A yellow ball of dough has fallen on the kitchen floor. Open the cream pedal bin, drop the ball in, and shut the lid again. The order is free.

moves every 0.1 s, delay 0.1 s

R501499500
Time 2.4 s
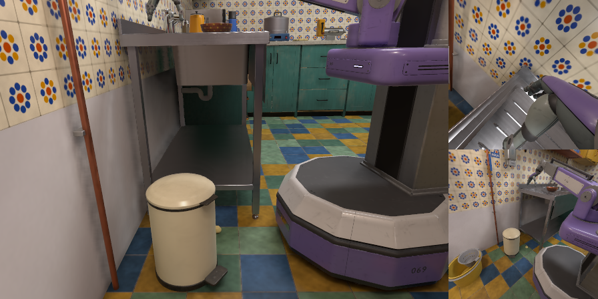C520 R449477538500600500401500486093t515490622i521603619m504605623r487605619l472601598e499435536

Rm500499500
Ri498500500m500485501r500493502l500498501
Ri496500500m500461494r500464501l501481507
Ri495500500m501442477r501442485l504457503
Rm502447465r503438464l509439482
Rm502468470r504459461l509450468
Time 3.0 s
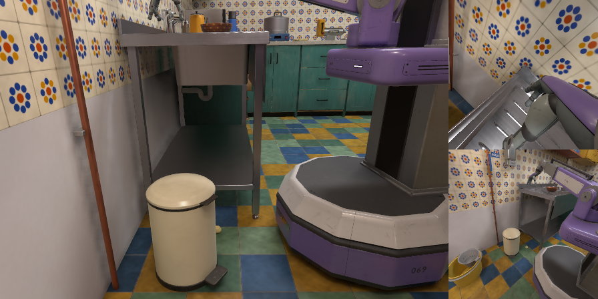C520 R449477538500600500401500486075t515490622i517603619m505557612r487560616l473572605e499434536

Ri499500500m501488483r503482471l507472470
Rm501497493l503492483
hold
R501498496501500501500t500504500i500497501r500500497l501500497
R502495490502501501500t500508500i500494502r500500498l501500498
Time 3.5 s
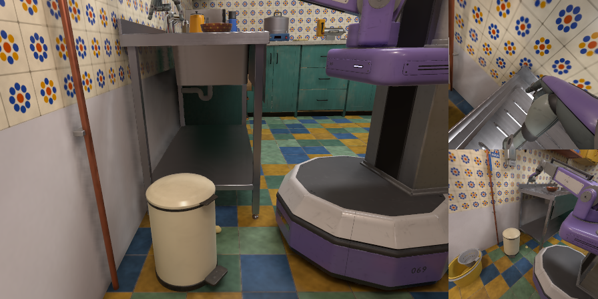C520 R449477538500600500401500486065t515490622i516603619m506537587r491531580l481533572e499434536

R504491477505503502500t500510500i499491503
R505488463508505504500t500511500i499490503
R506489451510506506500t500511500i499489502
R507493445512506506500t500512500i500489502
R507502443513507507500t500510500i500489501
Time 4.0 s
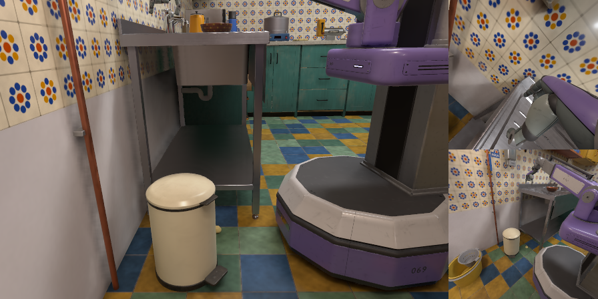C520 R451473524495599510400496492046t515503622i515591622m506537587r491532579l481533571e504433519

R506511443513507507500t500507500i500494501
R506520446512507507500t500505500i500495500
R506526449512506507500t500499500i500494500r500500499
R507530453512506508500t501511498i502481498m500498496r500499496l501499497
R507534456512506508500t500496500i500501500m499500500r500500499l501500500
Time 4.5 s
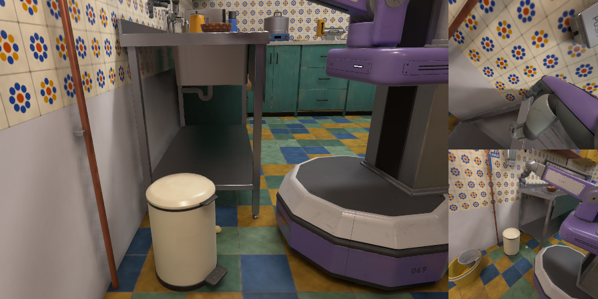C520 R454481495485592535401483503029t515514622i515578623m506536587r491532578l481533570e513443485

R508537458512506508500t500499500m500500501
R510540459511505508500t500497501
R512541461511505508500r500500501
R514541462510504508500t500501500
R515540463510504508500
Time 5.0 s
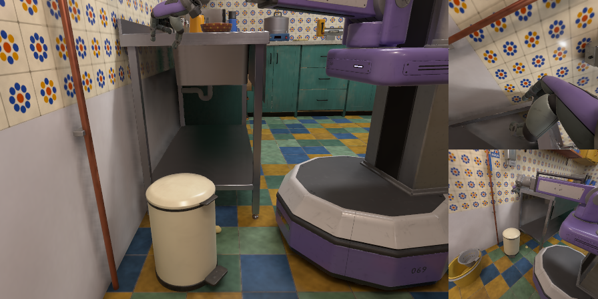C520 R459501475477580555406468507028t515515622i515580623m507536587r491532578l482532570e521466459

R518540464510504509500
R520540464511504509500
R522539465511503509500
R523538465510503509500
R524538466510503509500
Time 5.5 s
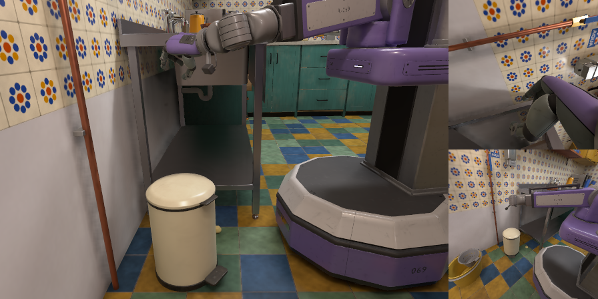C520 R468520457468564570413452505028t515515622i515580623m507536587r491532578l482532570e530492438

R525538466510503509500
R526539466510503509500
R527538467510503509500
R527538468510503509500
R527538469510503509500
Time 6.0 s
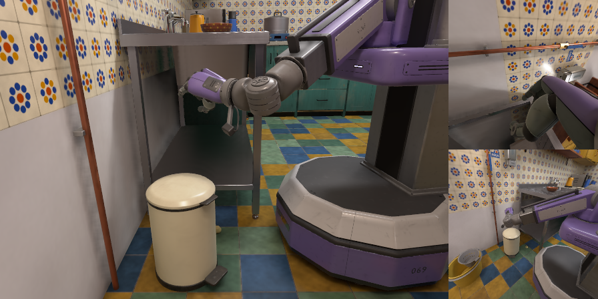C520 R482539440462544581423437498028t515515622i515580623m507536587r491532579l482532570e540519419

R526539468509503509500
R524536471509503508500
R521533474508503507500
R516525481506503505500
R510517487504503503500
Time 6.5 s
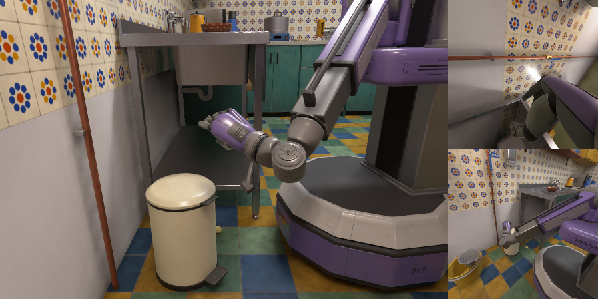C520 R494556425459524588433426489028t515515622i515580623m507536587r491532579l482532570e548546403

R505508494502502501500
hold
R500500501
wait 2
R500499500
hold
R500498500
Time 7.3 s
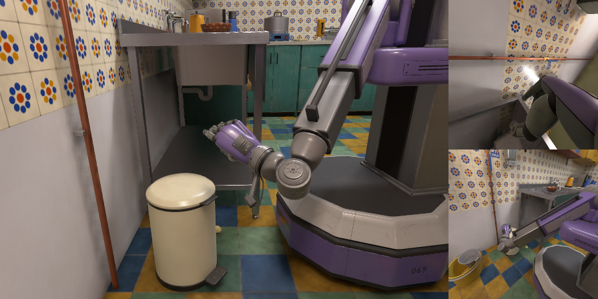C520 R496560422461521589435425489028t515515622i515580623m507536587r491532579l482532570e549553399

hold
hold
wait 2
R500503501e500504500
R500509501e499509500
R500515500e500516500
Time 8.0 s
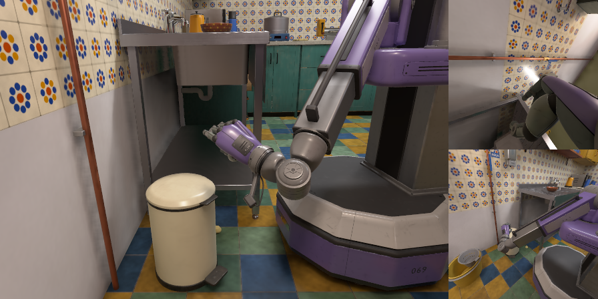C520 R496561423461521589434425489028t515515622i515580623m507536587r491532579l482532570e549553399

R500520500e500521499
R500526500e500527500
R500527501e499527499
R500524501e500525500
R500522501e500523500
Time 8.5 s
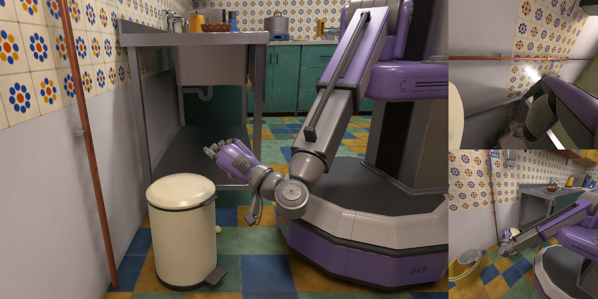C520 R496572422461521590434425489028t515515622i515580623m507536587r491532579l482532570e549564399

R500523500e500524500
R500522500e500523499
R500522501e500523500
R500522501e500523500
R500524500e500525500
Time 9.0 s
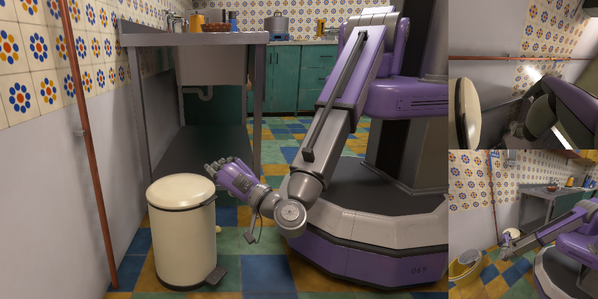C520 R496584423461521590434425489028t515515622i515580623m507536587r491532579l482532570e549576399

R500523500e500524499
R500521500e500523500
R500522501e500523500
R500523501e500524500
R500522501e500523500
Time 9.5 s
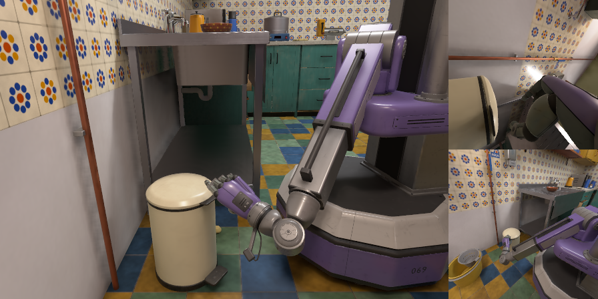C520 R496596423461521590434425489028t515515622i515580623m507536587r491532579l482532570e549588399

R500516500e501518500
R500509500e500510499
hold
hold
hold
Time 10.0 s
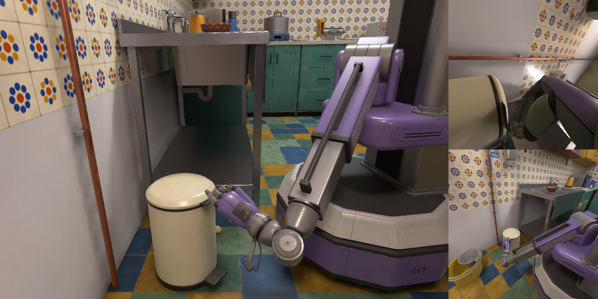C520 R496602423461521590434425489028t515515622i515580623m507536587r491532579l482532570e549595399

hold
hold
R498503506500500501500
R494506513
R490508521499501501500
R488508526
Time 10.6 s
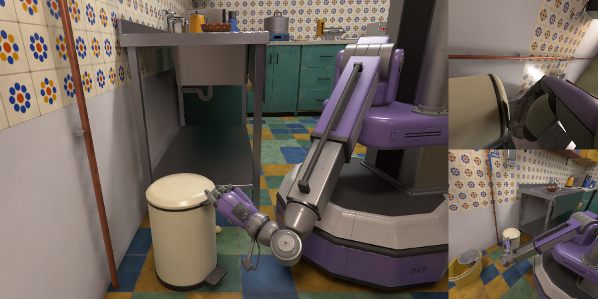C520 R495603425460521590435425489028t515515622i515580623m507536587r491532579l482532570e548596401

R490507525
R492504520500500501500
R495497512499500500500
R497488506498500499500
R498477503496501496500
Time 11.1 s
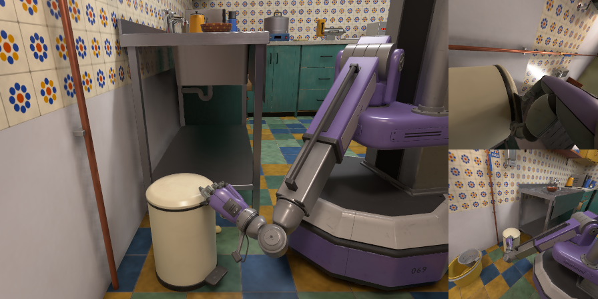C520 R490605435461521590436424490028t515515622i515580623m507536587r491532579l482532570e543598409

R496467503493502493500
R491456506490503490500
R486448509487503488500
R481445513486502488500t498503499
R477447516486501488500t498504499
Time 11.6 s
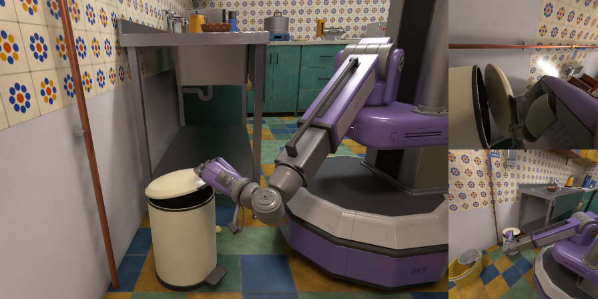C520 R487589437469538587426433503031t516512622i515580623m507536587r491532579l482532570e541574411

R473451519485501489500t499505499
R469454522485501490500
R465459525485500491500
R462464527485500491500t500505500
R458469530484500491500
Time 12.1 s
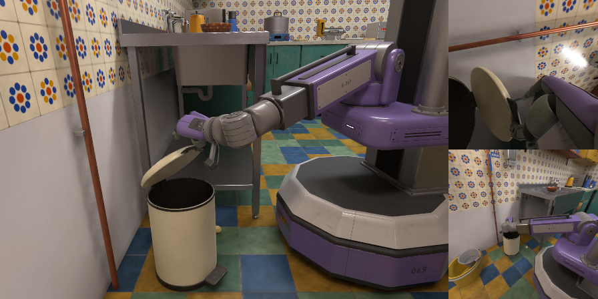C520 R473566447481565574414452520029t514514622i515580623m507536587r491532579l482532570e528539421

R456474531483499492500
R457480531483499493500
R458486531484499494500t502503499
R462492528486499496500
R468497523489499497500t504503500
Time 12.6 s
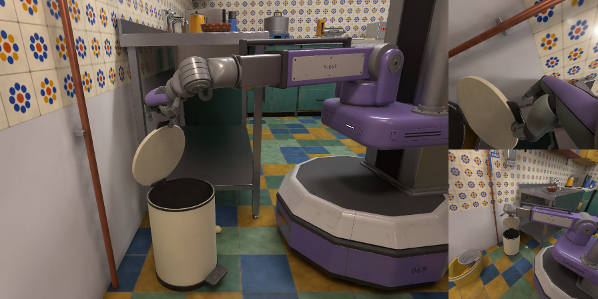C520 R452555461493585552408474530027t512516622i515580623m507536587r491532579l482532570e505517439

R478499517492499498500
R486500511494499499500t502501500
R494500506t501499500
Rt500497500
hold
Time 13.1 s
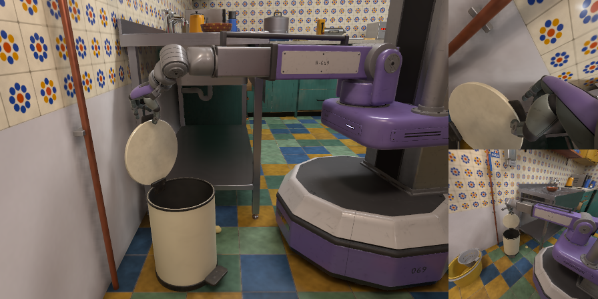C520 R441554468496592540407482532025t516518621i515580623m507536587r491532579l482532570e494513450

Rt499498500
hold
R500499500
R501498500
R504494498
R507489496
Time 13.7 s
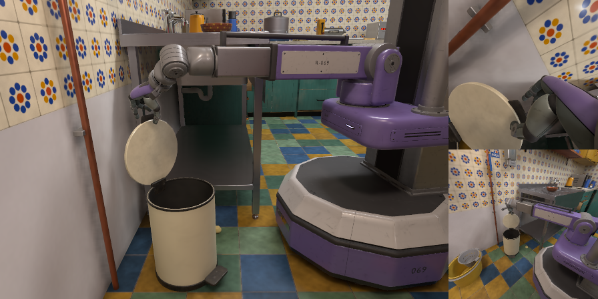C520 R441554468495591540407481532028t515515622i515580623m507536587r491532579l482532570e495513450

R508481496
R508473497t500497500i500503500
R509467499t500494501i500506500
R512466500499500499500
R525474503498501497500t500496500
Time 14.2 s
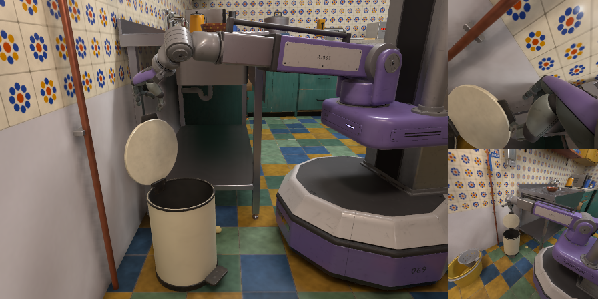C520 R445542466495592540407481532033t515512622i515584623m507536587r491532579l482532570e498504448

R539485505496501495500
R546504507496501494500
R544523507495502493500
R535539506496502493500
R525547506497502494500
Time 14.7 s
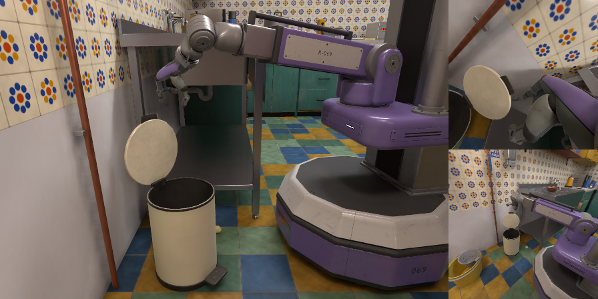C520 R464543469504594534407492535037t515509622i515586623m507536587r491532579l482532570e512500453

R517552506497501495500
R513553507497501495500
R510554508497501496500
R509555509498501497500
R509553510498500498500
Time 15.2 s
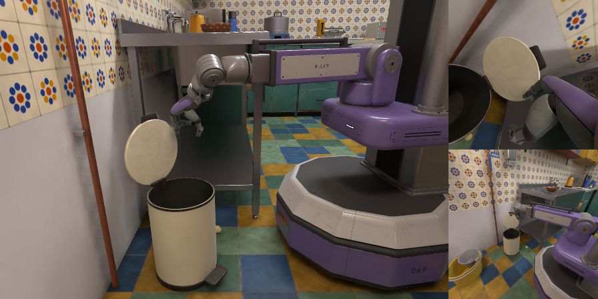C520 R472570472513595530407501536037t515509622i515586623m507536587r491532579l482532570e517518457

R509553512497500498500
R509552515496500499500
R509552517496500499500
R511551519496499500500
R512549521496499500500
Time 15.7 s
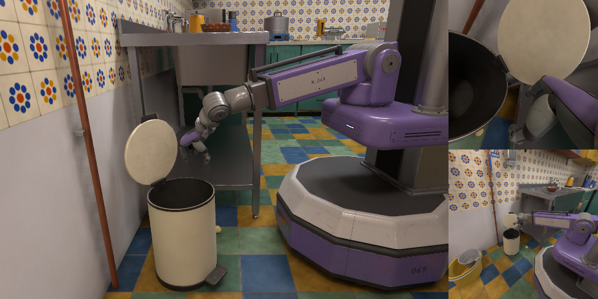C520 R477598479515596525407505536037t515509622i515586623m507536587r491532579l482532570e520539464

R514548524496499501500
R514548526496499502500
R515546527495499502500
R516546526495499502500
R516548524496500503500
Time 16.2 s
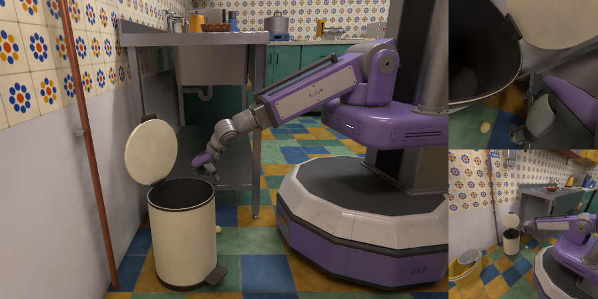C520 R484622491513598517406506534037t515509622i515586623m507536587r491532579l482532570e526558477

R514549520497501504500
R512552511499502504500
R509552503501502503500
R506548498502502502500
R503541498502502502500
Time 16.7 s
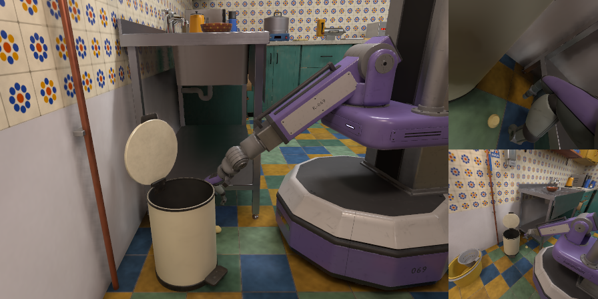C520 R489648497508599515407502536037t515509622i515586623m507536587r491532579l482532570e533580484

R501529499
R501518500
R501508501
hold
hold
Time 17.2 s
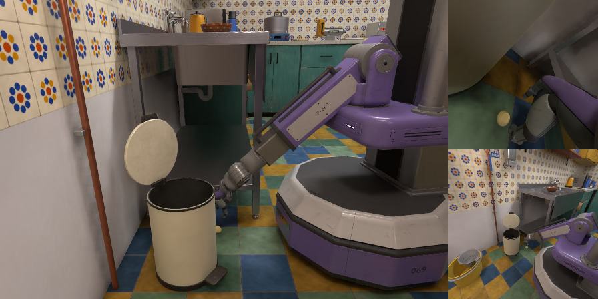C520 R490660497506598516407500537037t515509622i515586623m507536587r491532579l482532570e533593483

hold
R500505500
R501513501
R503526503
R504535505t500501500i500498500
R503537505t500504500i500494500
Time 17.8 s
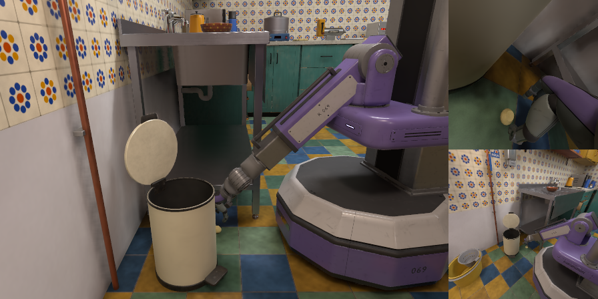C520 R491667498506598516407500537037t515509622i515586623m507536587r491532579l482532570e533598483

R502532505i500496500
R502523504i500496500
R502515503
R501507501t500501500
Rt500502500
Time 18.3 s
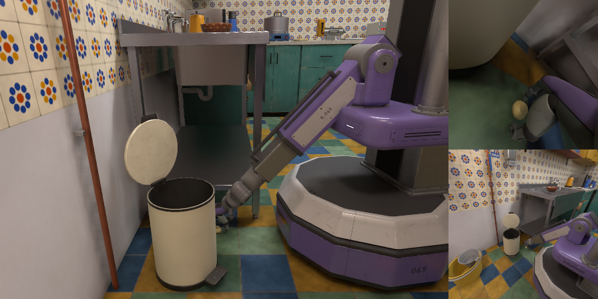C520 R492680500506599516407500537030t515513622i515580623m507536587r491532579l482532570e533611485

Ri500494500m500500499r500499498l500500499
Rt500505500i500490500m500498496r500499496l501499496
Rt500506500i500490500
Rt500507499i500492499m500498496r500499496l502499496
Rt500509499i500494499m500498496r500499496l502500496
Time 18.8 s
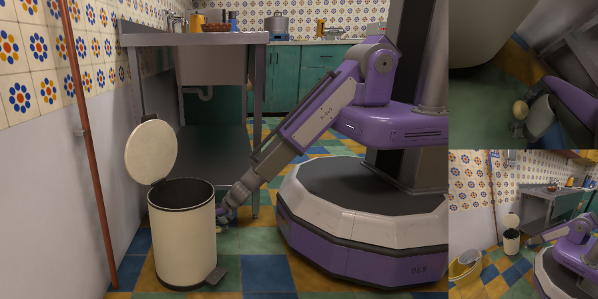C520 R492680499507599516407500537023t515515622i516571623m507534584r492531575l482531567e533611485

Ri500495499m500498496r500499496l501500496
Rm500499496r500499496l501499496
Rt501507499m500499496r500499496l501500497
Rm500499496r500499496l501500497
Rt501507499i501497500m500499496r500499496
Rm500500497r500500496l500500499
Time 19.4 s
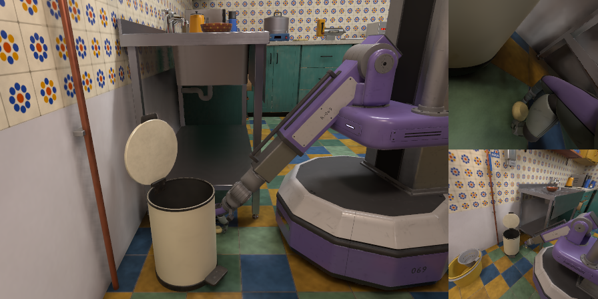C520 R492680499507598516407500537016t515518621i515567622m507532577r492529570l484531560e533611485

hold
Rt501507499i500496499m500501498
Rt501508499r500500497
R499499500
R499497500m500500499
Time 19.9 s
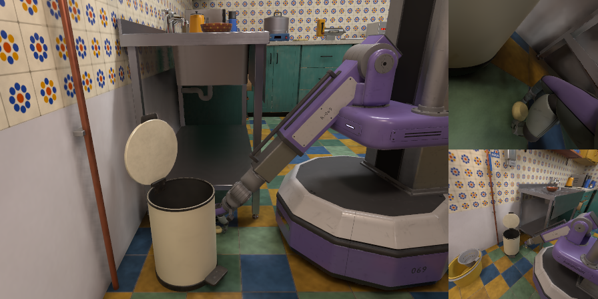C520 R492680500507598516407500537016t515519621i516566622m507533573r492529567l483531559e533611485

R500496501t500506500i500497500r500501498
R500496500t500502500i500498500m500500502r500501500l501500502
R500498500m500500503r499501501l500500504
Rm500501504r499500502
Rt500503500i500495500m500501503l500500504
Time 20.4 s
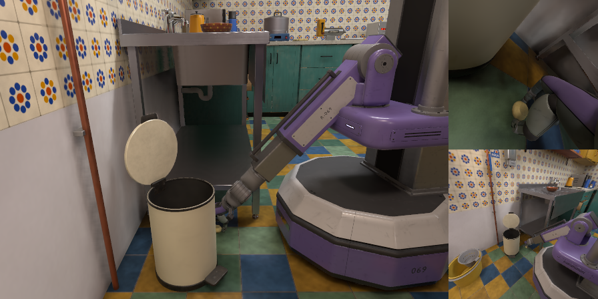C520 R492679500506598516407500537016t515520622i515568623m507533575r492530568l483531560e533610485

R500498500
R500492500
R499483499500500499500t501506499i501495499m500500501r500501500
R498469499499500498500
R498456498499499496500
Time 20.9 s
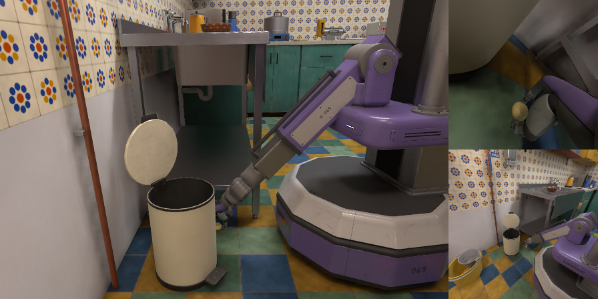C520 R492674499507598516407501537016t515519622i515567623m507534577r492530570l483531562e533607485

R498447498498498495500
R497443498498497494500
R496443498497497493500t500506499
R495443497497497492500t500507499i501494500m500500499r500499498l501500500
R495444496498498492500t500508498i501493499m500500498r500499497l501500499
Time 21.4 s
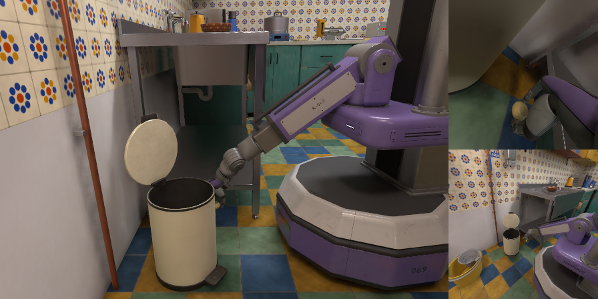C520 R490647498516598513406511533016t515520622i516567623m507534578r492530571l483531563e530583486

R494443494498498493500i501492499m500499497r500499496l501500498
R493444491499499494500t500509498m500499497
R491445487499499495500m500499497r500500496l501500499
R489447483500501497500
R488449478501502499500
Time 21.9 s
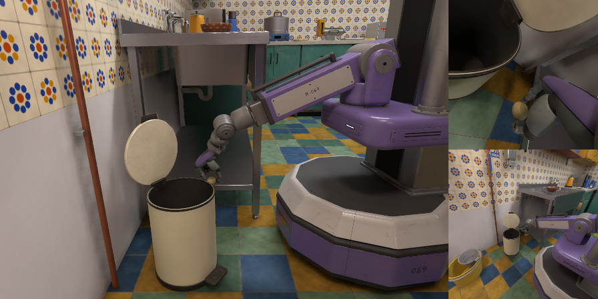C520 R487619493526596511407522531014t514521622i516567623m507533574r492529567l483530560e525557484

R486453472502503502500
R484457466503504504500
R483465460502504508500
R483473455502504511500
R482487451501503514500
